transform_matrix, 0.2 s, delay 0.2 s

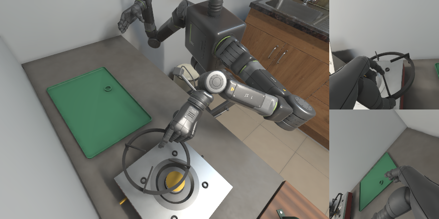R 409 -180 1023, 14 98 -16, 94 -18 -29, 96, tips 15 -12 123, 21 106 124, 4 106 125, -13 107 122, -28 104 102. L 492 454 974, 43 -7 -90, -65 -72 -25, 40, tips 15 -9 125, 15 -85 126, 6 -45 62, -10 -43 56, -22 -42 51. Camera 641 677 1456, -31 -53 -79, -91 40 10
right matrix: 0.312 0.940 0.137 0.409 0.115 -0.180 0.977 -0.180 0.943 -0.289 -0.164 1.023; gripper: 0.096; thumb: 0.015 -0.012 0.123; index: 0.021 0.106 0.124; middle: 0.004 0.106 0.125; ring: -0.013 0.107 0.122; little: -0.028 0.104 0.102
left matrix: 0.633 -0.647 0.425 0.492 -0.689 -0.721 -0.072 0.454 0.353 -0.248 -0.902 0.974; gripper: 0.040; thumb: 0.015 -0.009 0.125; index: 0.015 -0.085 0.126; middle: 0.006 -0.045 0.062; ring: -0.010 -0.043 0.056; little: -0.022 -0.042 0.051

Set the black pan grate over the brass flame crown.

right matrix: 0.312 0.940 0.137 0.409 0.115 -0.181 0.977 -0.180 0.943 -0.289 -0.164 1.022
left matrix: 0.781 -0.453 0.431 0.474 -0.517 -0.855 0.038 0.510 0.351 -0.253 -0.902 0.960; gripper: 0.025; thumb: 0.017 -0.042 0.118; index: 0.018 -0.052 0.120; ring: -0.011 -0.043 0.055; little: -0.021 -0.041 0.051
